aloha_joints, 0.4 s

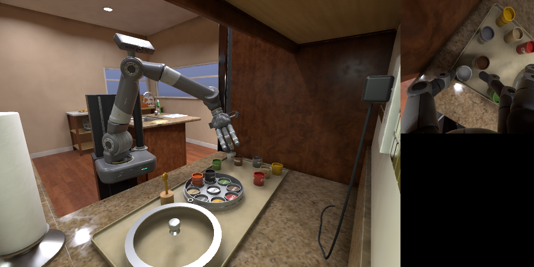R joints -33 15 27 102 -46 55 105, 449 460 87, 41 15 -90, 69 -70 20, 53, tips 0 -39 176, 30 123 159, 0 37 178, -30 124 157. Torso joints 635. Camera 1065 -210 371, -77 59 -24, 61 79 -1
[-0.581, 0.262, 0.473, 1.788, -0.798, 0.960, 1.827, 0.35, 0.000, -0.039, 0.176, 0.030, 0.123, 0.159, 0.000, 0.037, 0.178, -0.030, 0.124, 0.157, 0.635]

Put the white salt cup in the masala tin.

[-0.582, 0.268, 0.471, 1.796, -0.799, 0.941, 1.839, 0.35, 0.000, -0.039, 0.176, 0.030, 0.125, 0.157, 0.000, 0.037, 0.178, -0.030, 0.124, 0.158, 0.635]
